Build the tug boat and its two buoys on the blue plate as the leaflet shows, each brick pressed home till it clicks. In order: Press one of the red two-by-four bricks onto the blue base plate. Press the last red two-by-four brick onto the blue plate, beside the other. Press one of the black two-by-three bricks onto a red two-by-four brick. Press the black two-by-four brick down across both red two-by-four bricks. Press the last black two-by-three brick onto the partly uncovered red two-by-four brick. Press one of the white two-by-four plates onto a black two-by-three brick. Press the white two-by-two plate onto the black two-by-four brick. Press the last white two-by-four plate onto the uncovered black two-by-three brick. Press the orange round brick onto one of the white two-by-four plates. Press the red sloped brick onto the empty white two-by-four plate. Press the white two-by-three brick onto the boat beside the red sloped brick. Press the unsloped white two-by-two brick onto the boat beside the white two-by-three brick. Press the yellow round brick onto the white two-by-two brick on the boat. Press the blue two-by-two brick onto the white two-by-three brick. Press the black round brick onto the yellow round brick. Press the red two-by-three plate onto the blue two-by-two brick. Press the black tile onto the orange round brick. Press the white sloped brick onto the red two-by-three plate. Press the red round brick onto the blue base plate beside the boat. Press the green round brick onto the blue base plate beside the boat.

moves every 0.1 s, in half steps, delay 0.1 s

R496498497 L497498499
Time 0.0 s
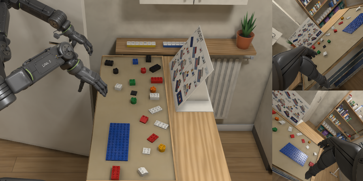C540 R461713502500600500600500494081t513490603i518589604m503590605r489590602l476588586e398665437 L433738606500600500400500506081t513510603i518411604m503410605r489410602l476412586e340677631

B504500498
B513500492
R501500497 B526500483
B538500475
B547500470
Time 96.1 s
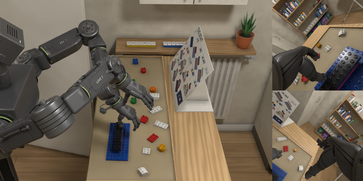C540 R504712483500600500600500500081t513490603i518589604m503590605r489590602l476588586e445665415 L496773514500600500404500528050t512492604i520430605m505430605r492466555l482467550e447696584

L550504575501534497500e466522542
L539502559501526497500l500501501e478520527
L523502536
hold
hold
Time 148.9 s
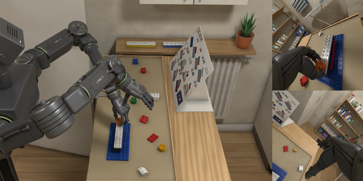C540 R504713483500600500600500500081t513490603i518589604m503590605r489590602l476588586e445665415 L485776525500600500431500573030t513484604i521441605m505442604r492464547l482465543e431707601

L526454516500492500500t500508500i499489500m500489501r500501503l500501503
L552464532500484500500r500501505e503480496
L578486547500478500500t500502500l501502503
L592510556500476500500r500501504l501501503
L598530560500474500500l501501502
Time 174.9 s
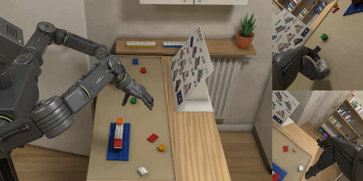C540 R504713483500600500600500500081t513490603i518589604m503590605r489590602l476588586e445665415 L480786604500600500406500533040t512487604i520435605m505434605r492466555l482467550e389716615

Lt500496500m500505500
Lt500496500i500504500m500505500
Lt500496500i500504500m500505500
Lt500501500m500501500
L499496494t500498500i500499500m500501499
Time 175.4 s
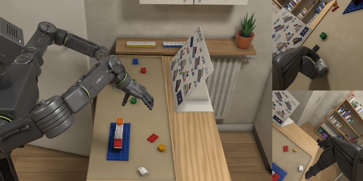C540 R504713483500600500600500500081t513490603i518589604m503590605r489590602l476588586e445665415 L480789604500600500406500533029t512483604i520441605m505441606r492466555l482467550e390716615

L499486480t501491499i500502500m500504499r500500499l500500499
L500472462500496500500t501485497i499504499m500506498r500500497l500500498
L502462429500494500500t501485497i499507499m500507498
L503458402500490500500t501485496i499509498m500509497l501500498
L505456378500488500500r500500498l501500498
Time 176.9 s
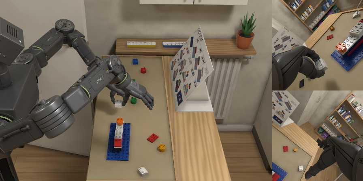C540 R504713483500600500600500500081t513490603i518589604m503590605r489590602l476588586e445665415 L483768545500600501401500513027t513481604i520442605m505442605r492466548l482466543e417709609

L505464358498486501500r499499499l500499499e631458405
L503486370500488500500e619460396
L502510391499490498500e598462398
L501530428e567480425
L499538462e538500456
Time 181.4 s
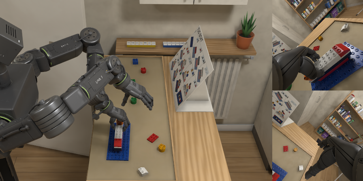C540 R504713483500600500600500500081t513490603i518589604m503590605r489590602l476588586e446665415 L485777513501600500400501502025t512481604i521443605m505443604r491464547l481465542e449706584

L497498499t500501500m500499500
L497496499t500501500i501498500m500498500
L497492499t500501500i500498500m500498500e501488497
L497486499500502500500t500501500i500497500m500497500
L499470498500504500500t500508499i500492500m500492500r500502502l501502502
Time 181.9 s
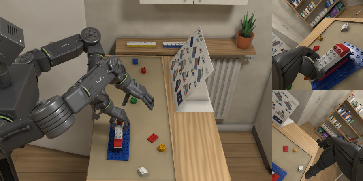C540 R504713483500600500600500500081t513490603i518589604m503590605r489590602l476588586e445665415 L485776513500600500400500502031t512484604i521440605m505440605r491464547l481465542e449706584

L504456495500506500500t501509500i499490500m500490500r500501503l501502504
L522450491500516500500t501507500r500501506l500501503
L542456485500528500500r500501505l500501505
L561470480500538500500r500501504
L573484476500544500500r500500502l501500503e507486487
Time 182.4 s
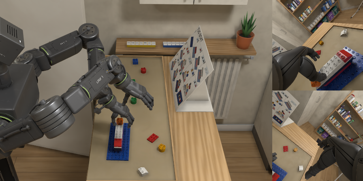C540 R504713483500600500600500500081t513490603i518589604m503590605r489590602l476588586e445665415 L489769512500600500401500513050t513492604i520430605m505430605r492466553l482467548e447701585

L577496474499546498500e514492479
L578502473499546498500t500499500r500500501
L577506474499546498500l500500501
L576510472499546498500
L577512474499546498500
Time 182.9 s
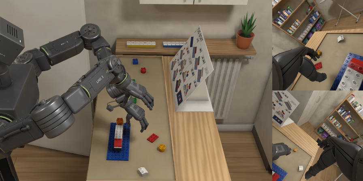C540 R504713483500600500600500500081t513490603i518589604m503590605r489590602l476588586e445664415 L505768507499600501410499543050t513492604i520430605m505430605r492466555l482467550e450699581

L576512472499546498500
L577514474498546496500
L577516474498546496500
L577520474499546498500
L575528475499546498500
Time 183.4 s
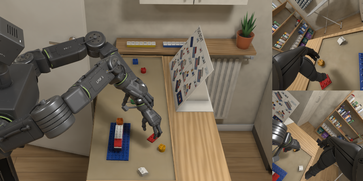C540 R504713483500600500600500500081t513490603i518589604m503590605r489590602l476588586e445664415 L521771501500600501428499570049t513492604i520430605m505430605r492466555l482467550e456703572

L564540476497542499500
L551552481497536499500
L531556486499526498500
L514552493499514498500
L503536496
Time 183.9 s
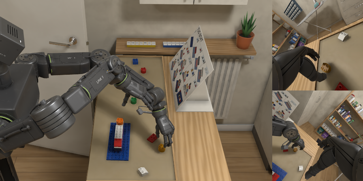C540 R504713483500600500600500500081t513490603i518589604m503590605r489590602l476588586e445664415 L532780497500600500449500586049t513492604i520430605m505430605r492466555l482467550e461719559

hold
hold
hold
hold
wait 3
L496516497t500494500i500506500m500505500
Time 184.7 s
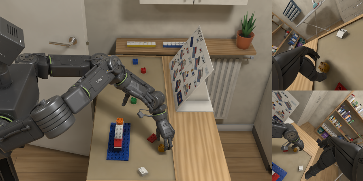C540 R504713483500600500600500500081t513490603i518589604m503590605r489590602l476588586e445664415 L533783497500600500450500586049t513492604i520430605m505430605r492466555l482467550e461722557

L495530496
L495534496m500505500
L496524497t500496500i500505500m500504500
L496512497t500496500m500504500
L497504499i500504500m500504500
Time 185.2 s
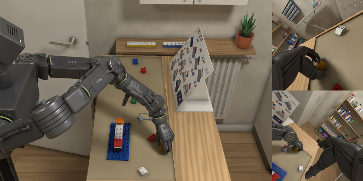C540 R504713483500600500600500500081t513490603i518589604m503590605r489590602l476588586e445664415 L533788497500600500450500586036t513485604i520437605m505436605r492466555l482467550e461725555

Lt500497500i500504500m500504500
Lt500496500m500504500
Li500503500m500504500
L496496500t500501500i500501500m500504500
L484484504500496500500t500498500m500501500e501480515
L469468509500492500500t500492499i499502500m500502499r500500499l500500499
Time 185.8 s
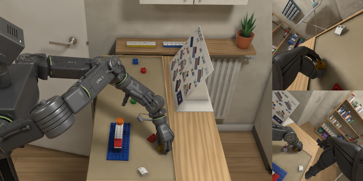C540 R504713483500600500600500500081t513490603i518589604m503590605r489590602l476588586e445664415 L533789497500600500450500586028t513482604i520442605m505442605r492466555l482467550e461726555

L442454519502484499500t501485497i499505499m500504498r500500497l501500498
L417448527500476500500t501486497i499506499m500506498
L398444533500470500500t501487497l501500498
L386442536498468501500t501486497i499508498m500508498r500500498l500500498e457400587
L380440537499466503500r500500498l500500498
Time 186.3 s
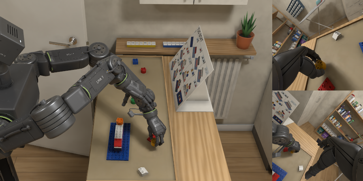C540 R504713483500600500600500500081t513490603i518589604m503590605r489590602l476588586e445664415 L522781500501600500440500580026t513480604i520442605m505442605r492466553l483467548e458713569

L378440538499466503500r500500498l500500498
L380440537499466503500
L381442536499466503500r500500498l500499498
L389452534501468502500
L401466531501470502500
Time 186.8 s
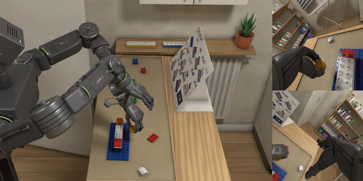C540 R504713483500600500600500500081t513490603i518589604m503590605r489590602l476588586e445665415 L498769508501600500423501563025t513480604i520442605m505442605r492466550l482467545e446699585

L429492523501478502500r500499498l500499498e469498532
L457512513
L480518506
hold
L497504499t500486496r500499499
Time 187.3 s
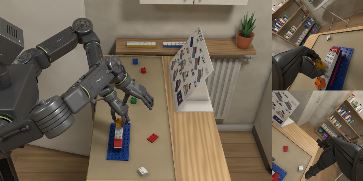C540 R504713483500600500600500500081t513490603i518589604m503590605r489590602l476588586e445665415 L485767513500600500414500552025t513480604i520442605m505442605r492466548l482465543e440699592

hold
hold
hold
hold
hold
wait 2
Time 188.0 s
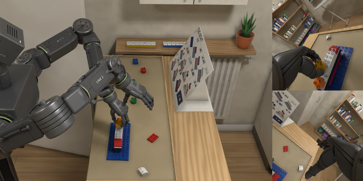C540 R504713483500600500600500500081t513490603i518589604m503590605r489590602l476588586e445665415 L485768513500600500414500552025t512480604i520442605m505442605r492465547l482465543e440699592

hold
L496504497500498500500
L496508497
L496510497
L497510499
L497510499
L497508499
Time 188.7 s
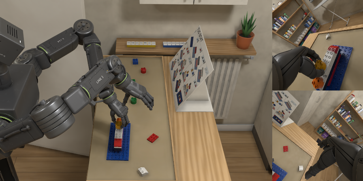C540 R504713483500600500600500500081t513490603i518589604m503590605r489590602l476588586e445665415 L484769513500600500414500551025t512480604i520442605m505442605r492465547l482465543e440700592

L497508499
L497506499
hold
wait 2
L499508498t503477493i499511497m500512495r499499501
L497510499t504469488i498516495m500516493
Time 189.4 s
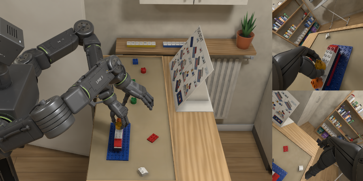C540 R504713483500600500600500500081t513490603i518589604m503590605r489590602l476588586e445665415 L484771513500600500414500551025t512480604i520442605m505442605r492465547l482465543e441701592

L497514499t504468487r500499500
L497518499
L497520499t504468487
L497518499
hold
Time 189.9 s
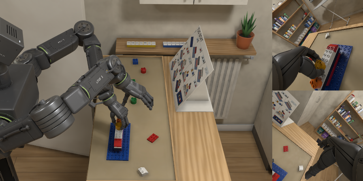C540 R504712483500600500600500500081t513490603i518589604m503590605r489590602l476588586e445665415 L484772513500600500414501551024t513479604i520443605m505443604r492464547l482465543e441702592

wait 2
L497510499t501483495i499508498m500508497
L497502499t500499500i500500501m500501500
L497500499t500501500i500499500m500499500
L497496499t500501500i500498500m500498500
L497492499t500501499i500498499m500498500
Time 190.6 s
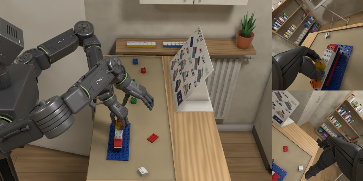C540 R504713483500600500600500500081t513490603i518589604m503590605r489590602l476588586e445665415 L485772513500600500414500551027t513482604i520442605m505442604r492464547l482465543e441702592

L497486499t500502500i500497500m500497500
L497472499500498500500t500508500i500492500m500492500r500502502l500500502
L498458505500496500500t500510501i500489501m500490501r500501502l500501502
L499454528500486500500i500492500r500502505l500502505
L501460554502474499500t500504500r500500504l500501503e461482534
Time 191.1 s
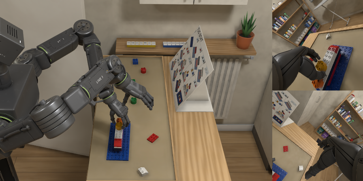C540 R504713483500600500600500500081t513490603i518589604m503590605r489590602l476588586e445665415 L485768513500600500414500550043t512489604i520433605m506434605r492465549l482466544e440700593

L502476578502464499500t500501500r500501503e454496537
L504494590500460500500r500500502l501500501e448506543
L503510597500458500500e447518541
L504518599500456500500r500500502l500500501e448522538
L504522599503456501500l500500501
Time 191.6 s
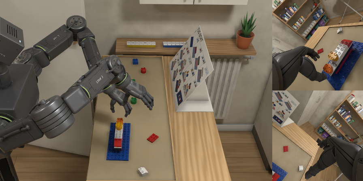C540 R504713483500600500600500500081t513490603i518589604m503590605r489590602l476588586e445665415 L485764528500600499405500530050t512493605i520430605m506430605r492466553l482467548e430700600

L505524597503456501500l500500501
L503524593502458499500r500500501l500500501
L503522589502460499500l500500501
L503518575502466499500l500500501
L501514558500474500500
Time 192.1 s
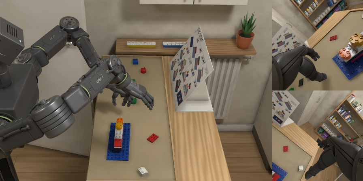C540 R504713483500600500600500500081t513490603i518589604m503590605r489590602l476588586e445664415 L487769547500600500400500500050t512493605i520430605m506430605r492466555l482467549e420705607

L500508534500484500500
hold
hold
hold
hold
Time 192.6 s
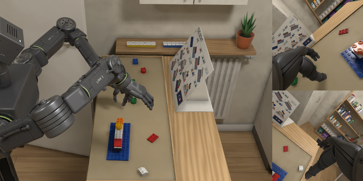C540 R504713483500600500600500500081t513490603i518589604m503590605r489590602l476588586e445664415 L487771555500600499401500488050t512493605i520430605m506430605r492466555l482467550e416707609

B503503501
B512512502
B522522503
L505504506 B527527504
B524524504
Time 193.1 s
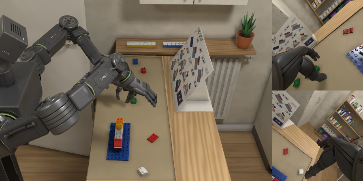C540 R507712486500600500600500500081t513490603i518589604m503590605r489590602l476588586e450665420 L490770559501600500401501488050t512493605i520430605m506430605r492466555l482467550e420707614

B515515502
L489492492502500499500
hold
hold
hold
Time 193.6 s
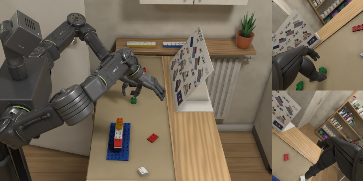C540 R514712495500600500600500501081t513490603i518589604m503590605r489590602l476588586e457664426 L496770567500600500401500487050t512492605i520430605m506430605r492466555l482467550e426706621

hold
hold
hold
hold
hold
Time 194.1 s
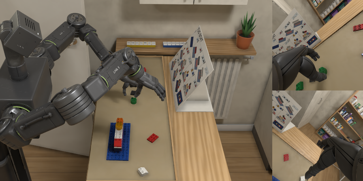C540 R515713496500600500600500501081t513490603i518589604m503590605r489590602l476588586e457665427 L497771568500600500401500487050t512492605i520430605m506430605r492466555l482467550e426707621

hold
hold
hold
L497492513500494500500
L499486528500486500500
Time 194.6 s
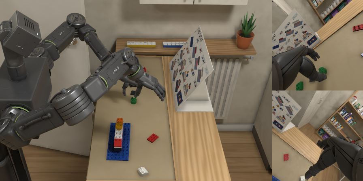C540 R515713496500600500600500501081t513490603i518589604m503590605r489590602l476588586e457665427 L497771568500600500401500487050t512492605i520430605m506430605r492466555l482467550e426707621

L499488555500474500500
L501496576500466500500
L503502593502458499500
L503506602502454499500
L503508606502452499500
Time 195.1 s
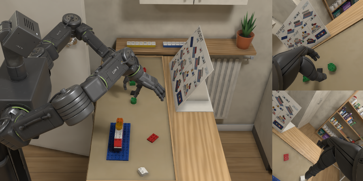C540 R515713496500600500600500501081t513490603i518589604m503590605r489590602l476588586e457664427 L498770581500600500405500467050t512492605i520430605m506430605r492466555l482467550e421708623

L501508607502452499500
L501508607502452499500
L501506607502452499500
L503506606500452500500
L503506606501452502500e501498497
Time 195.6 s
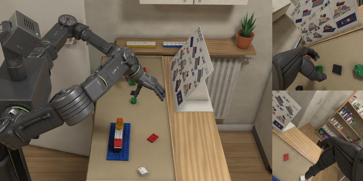C540 R515713496500600500600500501081t513490603i518589604m503590605r489590602l476588586e457665427 L499772603500600500422500438050t512492605i520430605m506430605r492466555l482467550e415710624

L503508606503452501500e505496497
L503508606502450499500e512494496
L503506606502452499500e516494496
L503506606502452499500
L503506606502452499500
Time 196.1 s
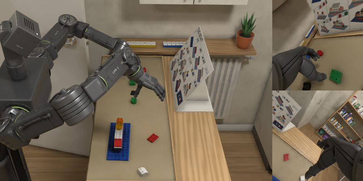C540 R515713496500600500600500501081t513490603i518589604m503590605r489590602l476588586e457665427 L500774625500600499447499415050t512492605i520430605m506430605r492466555l482467550e415710624

L503506606503452501500
L503506606503452501500
L503506606502452499500
L503508606502450499500
L502510605502452499500
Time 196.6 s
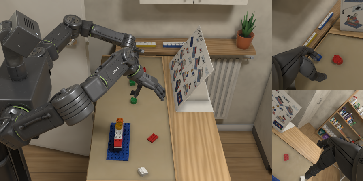C540 R515713496500600500600500501081t513490603i518589604m503590605r489590602l476588586e457664426 L501776647500600499478499402050t512492605i520430605m506430605r492466555l482467550e421710623

L504514595502456499500e570508471
L504522581502462499500e573512467
L502530557504472498500
L501532533504482498500
L500524513
